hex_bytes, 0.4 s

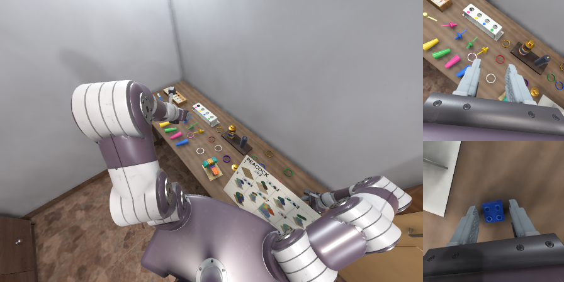R 527 883 189, -25 96 8, 30 0 95, 52. L -133 488 527, 24 70 67, 94 1 -34, 43. Base. Camera 907, 0 80 60, 100 0 0

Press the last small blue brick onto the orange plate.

7F880781F7FE7EC801E018008008008008008008BB800800800
